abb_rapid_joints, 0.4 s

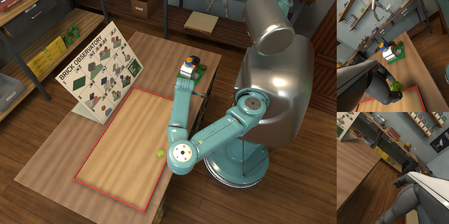R joints 128 98 -76 131 -95 91 -137, 419 -420 204, 0 0 -100, 98 -20 0, 96, tips 15 -12 123, 21 106 124, 4 106 125. L joints 104 64 -85 140 84 -57 12, 407 134 71, 0 1 -100, -40 91 0, 15, tips 15 -25 124, 16 -65 125, 7 -45 63. Torso joints 144. Base. Camera 229 743 888, 21 -51 -83, -92 -40 1
T_ROB_R: MoveAbsJ [128.0,98.1,-75.9,131.1,-94.8,91.4,-137.5], vmax, fine, tool0;
T_ROB_R: g_MoveTo 96.0;
T_ROB_R: Set_thumb [15.0,-12.0,123.1];
T_ROB_R: Set_index [21.2,105.6,124.2];
T_ROB_R: Set_middle [4.0,106.3,125.3];
T_ROB_L: MoveAbsJ [104.0,63.6,-84.9,139.8,83.6,-56.5,12.0], vmax, fine, tool0;
T_ROB_L: g_MoveTo 15.3;
T_ROB_L: Set_thumb [15.1,-24.7,124.1];
T_ROB_L: Set_index [15.6,-65.4,125.5];
T_ROB_L: Set_middle [6.9,-44.6,62.7];
Set_torso [143.8];
Set_base [0.0,0.0,0.0];

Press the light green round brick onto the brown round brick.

T_ROB_L: MoveAbsJ [104.8,40.6,-86.0,133.7,81.0,-57.1,15.6], vmax, fine, tool0;
T_ROB_L: g_MoveTo 0.0;
T_ROB_L: Set_thumb [17.6,-44.2,119.1];
T_ROB_L: Set_index [17.6,-47.1,119.4];
T_ROB_L: Set_middle [6.9,-44.1,63.3];
